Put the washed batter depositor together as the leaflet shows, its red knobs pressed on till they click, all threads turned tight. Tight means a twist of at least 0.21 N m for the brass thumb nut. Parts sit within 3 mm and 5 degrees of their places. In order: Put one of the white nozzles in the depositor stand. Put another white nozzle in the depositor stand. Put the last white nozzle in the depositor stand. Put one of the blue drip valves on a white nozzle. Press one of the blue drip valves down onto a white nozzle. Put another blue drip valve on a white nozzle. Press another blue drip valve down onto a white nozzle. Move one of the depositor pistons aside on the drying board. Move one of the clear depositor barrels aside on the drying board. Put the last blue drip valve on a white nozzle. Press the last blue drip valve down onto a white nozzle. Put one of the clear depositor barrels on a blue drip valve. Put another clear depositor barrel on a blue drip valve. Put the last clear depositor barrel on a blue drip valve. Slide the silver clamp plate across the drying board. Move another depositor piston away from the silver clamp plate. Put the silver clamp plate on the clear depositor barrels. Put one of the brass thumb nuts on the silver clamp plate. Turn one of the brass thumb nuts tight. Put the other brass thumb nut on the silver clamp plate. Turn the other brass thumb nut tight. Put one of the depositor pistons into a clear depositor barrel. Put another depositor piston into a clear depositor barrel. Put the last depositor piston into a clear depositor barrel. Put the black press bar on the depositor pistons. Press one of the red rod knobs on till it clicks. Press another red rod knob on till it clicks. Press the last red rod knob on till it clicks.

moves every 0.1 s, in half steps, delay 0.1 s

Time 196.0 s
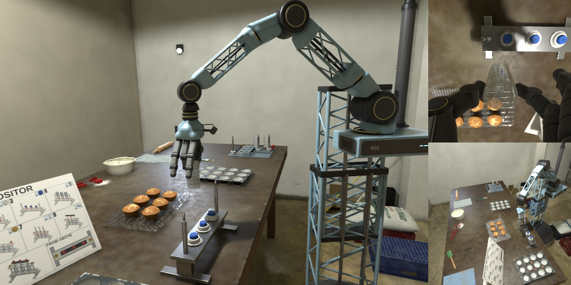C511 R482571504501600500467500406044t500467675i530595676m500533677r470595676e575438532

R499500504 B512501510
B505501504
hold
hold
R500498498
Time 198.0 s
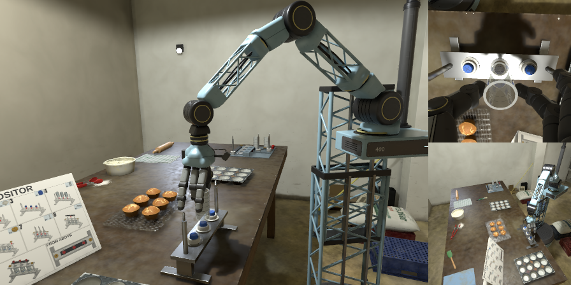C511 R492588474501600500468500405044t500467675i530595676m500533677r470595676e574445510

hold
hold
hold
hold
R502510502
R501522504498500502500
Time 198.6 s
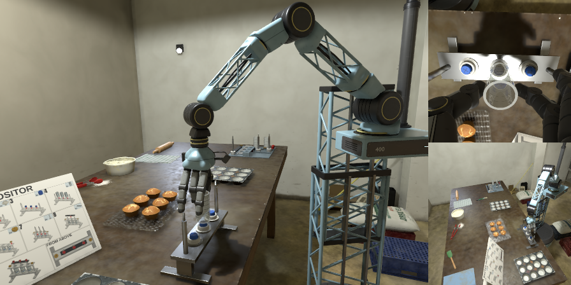C511 R492589474501600500468500405044t500467675i530595676m500533677r470594676e573446510

R501524504
R499518504498500500500
R502514500
R502514500
R502512500
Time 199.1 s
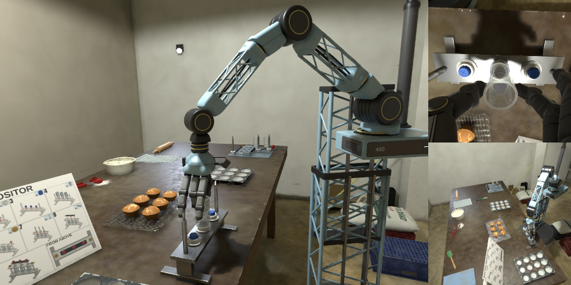C511 R492594475501600498468499405044t500467675i530595676m500533677r470594676e571448511

R500512500
hold
hold
hold
hold
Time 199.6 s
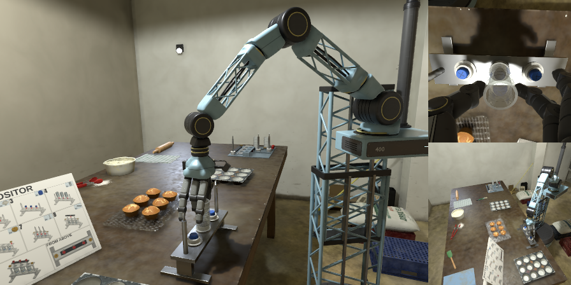C511 R492597475501600498468499405044t500467675i530595676m500533677r470594676e570449510

Rt500511498m500481495
Rt500501500m500499500
Rt500499500m500501500
hold
Rt500499500
Rm500500499
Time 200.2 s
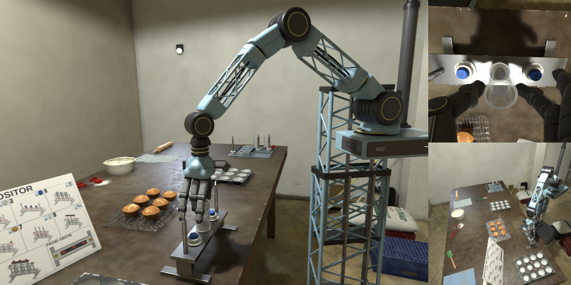C511 R492597475501600498468499405048t500464676i530595676m500536678r470594676e570449510

Rt500495500i500502499m500504500r500502499
Rt500490500i500515491m500509500r500515492
Ri500517491r500520489
Rt500494500i500516490m500504500r500520488
Ri500515489r500516489
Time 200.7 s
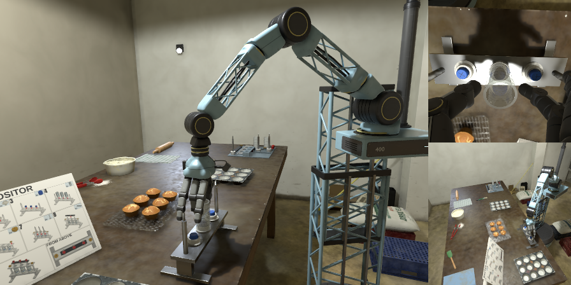C511 R492597475501600498468499405065t500455676i530612667m500543678r470613666e570449510

Rt500499500i500511491r500510492
Ri500509493r500506495
Ri500505496r500503497
hold
hold
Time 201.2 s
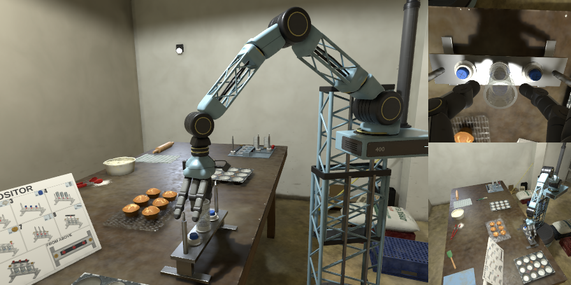C511 R492597475501600498468499405066t500455676i530625657m500543678r470623658e570449510

R502490500r500504496
R502474500r500505496
R500452500
R500434500r500503497
R495432515500498500500
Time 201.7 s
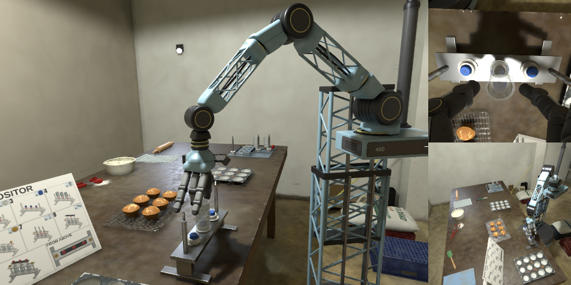C511 R492590475500600498468498405066t500455676i530625657m500543678r470624657e572446511

R483440539500494500500
R472460564500490500500
R462478582500488498500
R459496589500486498500
R459506589500486500500
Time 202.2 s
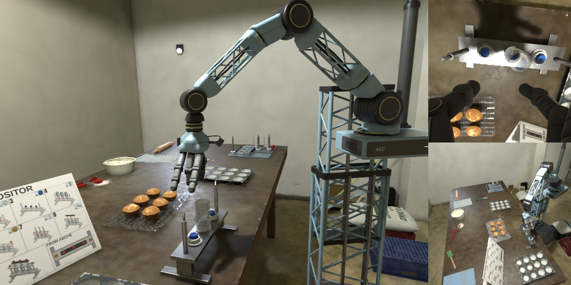C511 R485578489501600498476499403066t500455676i530625657m500543678r470625657e574441519

R464514582502488500500
R469518569502490500500
R477520552500492500500e480520535
R481514539500494502500e487514530
R491506525500496502500
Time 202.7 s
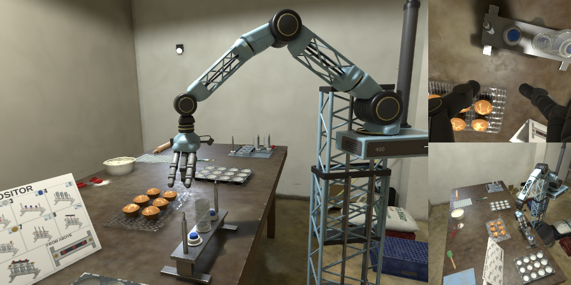C511 R477582507501600498486498401066t500455676i530625657m500543678r470625657e569446530

R498502510
hold
R500502500502500500500
hold
hold
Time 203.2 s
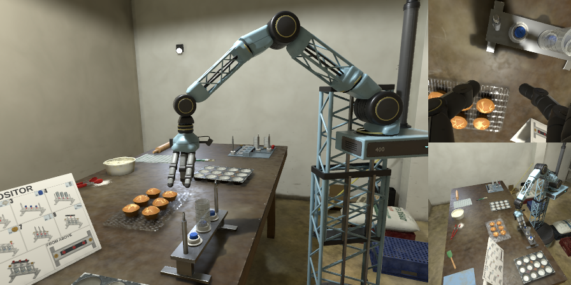C511 R476583510500600499487499401066t500455676i530625657m500543678r470625657e568447533

B498500498
B494500494
B487500487
B479500480
B471501474
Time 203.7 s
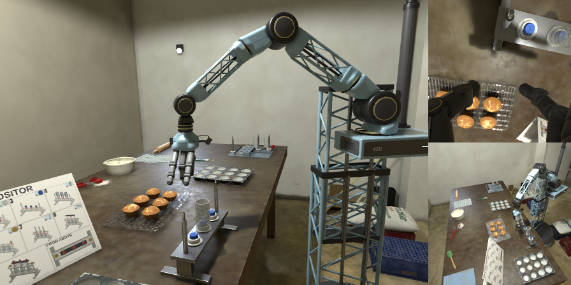C511 R474583519500600499484499401066t500455676i530625657m500543678r470625657e567447537

R501498504 B465501468
R501498504 B459501463
B453502457
R501500504 B447502450
B442503446
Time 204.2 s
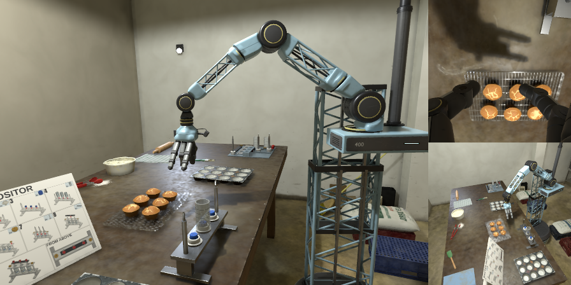C511 R470583567500600499470499404066t500455676i530625657m500543678r470625657e565447569

B438503441
B434504438
B431504435
B429504433
R502498502 B428505432
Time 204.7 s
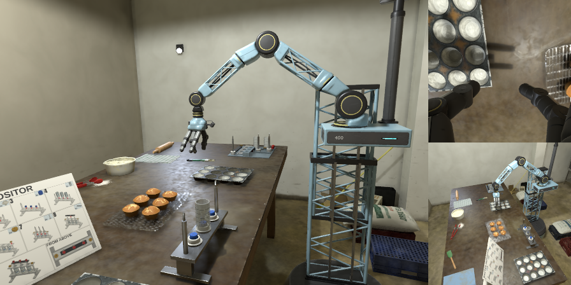C511 R478583647500600499450499414066t500455676i530625657m500543678r470625657e570447625

B427505431
B426505431
B427505433
B429505433
B432504436
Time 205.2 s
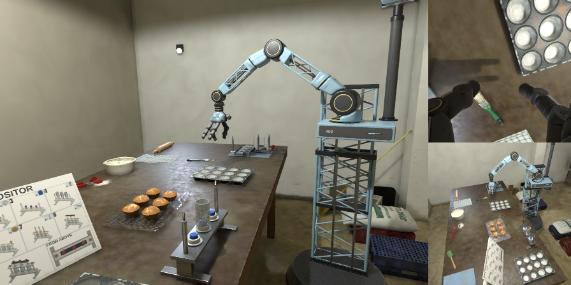C511 R508583731500600499429499430066t500455676i530625657m500543678r470625657e592447687

B434504439
B438504442
B442504445
B447503451
R499500496500500500500 B452503457
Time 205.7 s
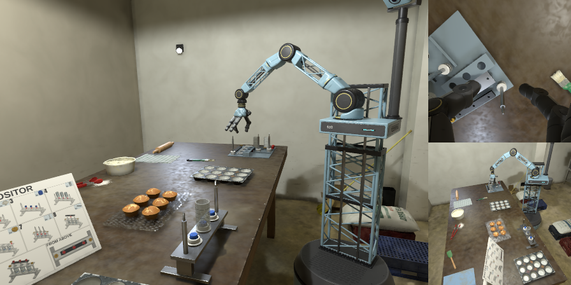C511 R551583795499600499415499447066t500455676i530625657m500543678r470625657e624447734

R497500495 B458502462
B465502468
B472501475
R499498496 B479501483
R495498493 B486501489
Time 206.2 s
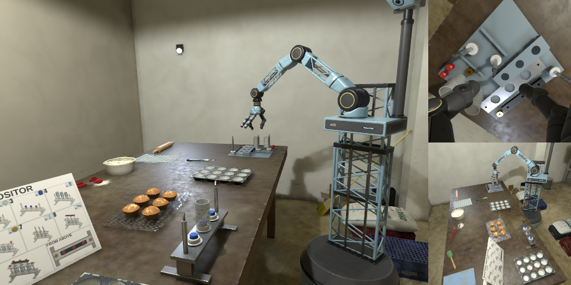C511 R582583827499600498409498459066t500455676i530625657m500543678r470625657e648447760

B493501494
R498500498
hold
hold
hold
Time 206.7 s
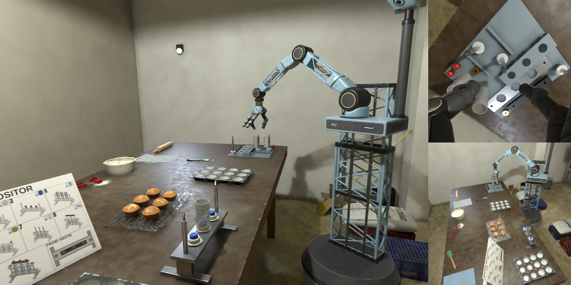C511 R585583830499600499409499460066t500455676i530625657m500543678r470625657e652447763

hold
hold
hold
R511502515500496500500
R522504533500494500500
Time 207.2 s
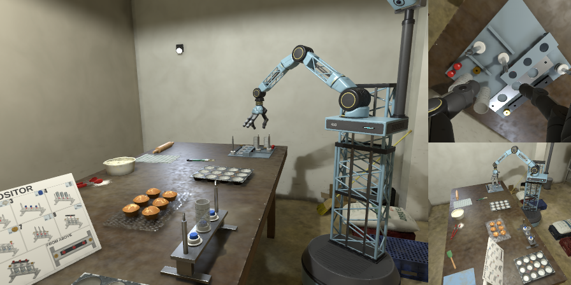C511 R586583831499600499409499459066t500455676i530625657m500543678r470625657e653447764

R534510552500490500500
R542514564500488500500
R548524572500486500500
R549534576500484500500
R549544576502486500500e513548544
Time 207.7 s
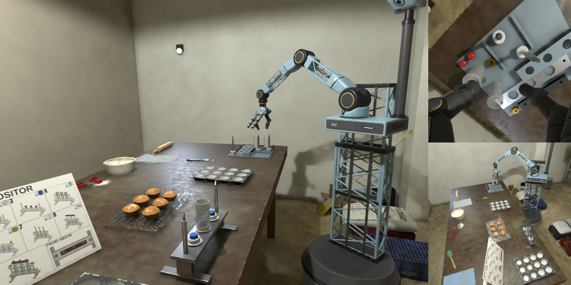C511 R596587846500600498413499450066t500455676i530625657m500543678r470625657e657453772

R546550571502486500500e505550536
R539550557502488500500e503548533
R530548543502492500500
R517542524
R507532508
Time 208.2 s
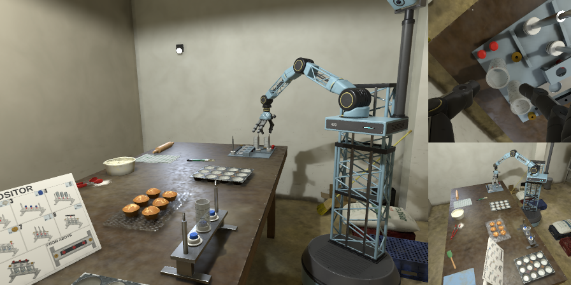C511 R606600862499600499419499441066t500455676i530625657m500543678r470625657e660466782

R500518500
hold
hold
hold
R498500498
hold
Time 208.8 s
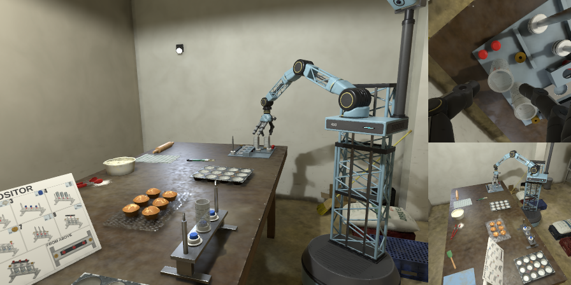C511 R606604862499600499419499441066t500455676i530625657m500543678r470625657e660469783

hold
hold
R500498498
hold
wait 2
R500514500
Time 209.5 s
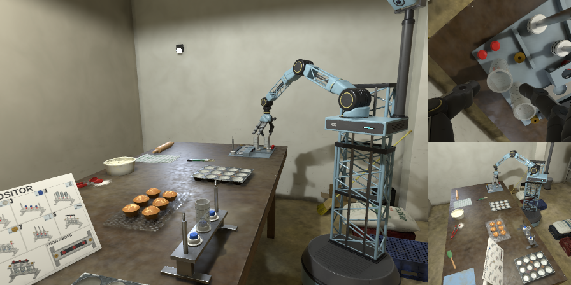C511 R606604862499600499419499441066t500455676i530625657m500543678r470625657e660469783

R500528500
R498540498
R498542498500498500500
R500538498
R500526500500500500500
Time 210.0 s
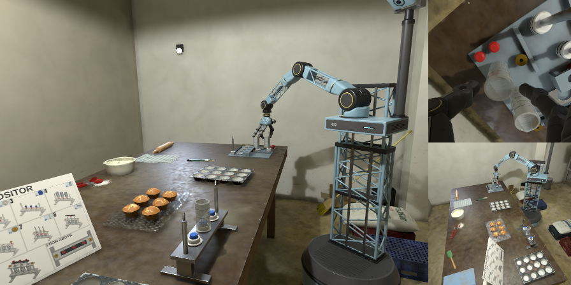C511 R606611862500600499419499441066t500455676i530625657m500543678r470625657e659473785

R500514498
hold
hold
hold
hold
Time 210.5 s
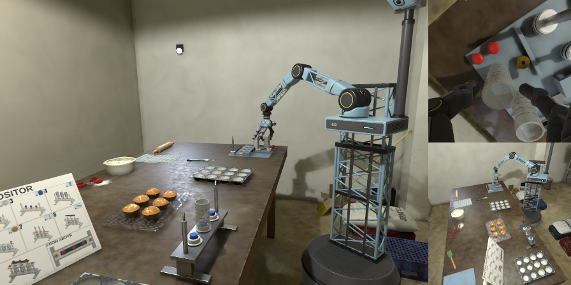C511 R606615861500600499419499441066t500455676i530625657m500543678r470625657e658476786

hold
R502498502
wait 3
Rt500503500m500497500
Rt500507500m500493500
R502500500t500510500m500490500
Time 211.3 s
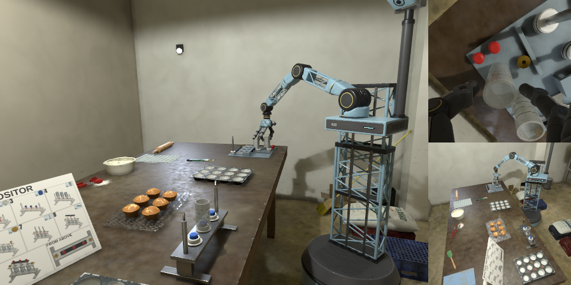C511 R606615862500600499419499441065t500455676i530625657m500543678r470625657e658476786

Rt500502500m500499500
Rt500506499i500499501m500491499r500497503
Rt500514497i500495504m500479495r500493506
Rt500523494i500492507m500467489r500493506
Rt500523493i500492506m500468488r500492506
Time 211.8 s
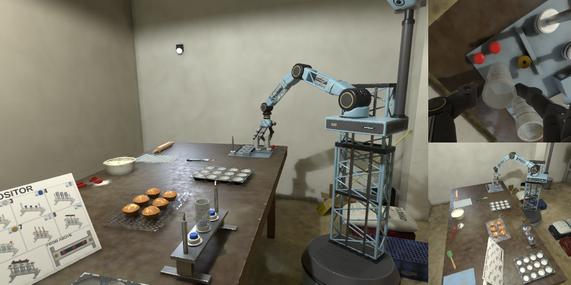C511 R606615862500600499419499441046t500463675i530623659m500532677r470622659e658476786

R500488500t500524493i500492506m500466488r500492506
R500470498i500492506r500492506
R497448495i500492505r500492505
R492430490i500492505m500466487r500492505
R482420480500498500500i500493504r500492505
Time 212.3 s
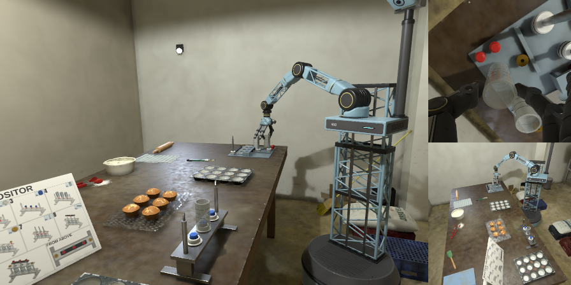C511 R606609862499600499419499441044t500465675i530610669m500532677r470610668e659472784

R474414468i500493504r500492505
R464412460498496500500
R457414454498496500500i500495503r500496502
R452420449500496498500
R449424444500496498500
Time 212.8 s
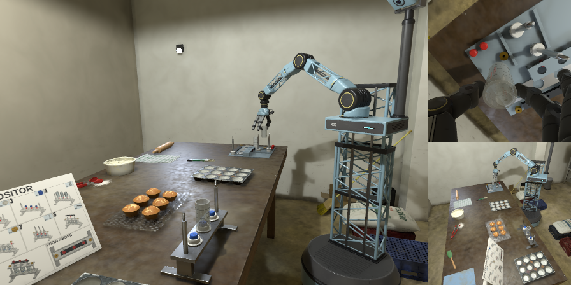C511 R598587853499600499421499439044t500466675i530600674m500532677r470600675e658457775

R445430439498494500500i500499500r500498500
R443438439498494500500
R438450434498494500500i500499500r500497501
R433462429500494500500i500498501
R435476429500494500500
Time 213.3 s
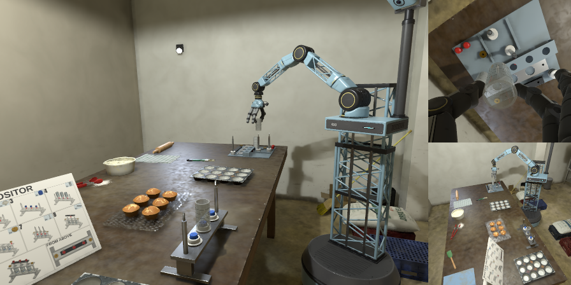C511 R583570837500600499424499435044t500466675i530598675m500532677r470596675e653446763

R442488437500494500500i500497501
R455498450
R467500464498496500500
R480500477
R492500490
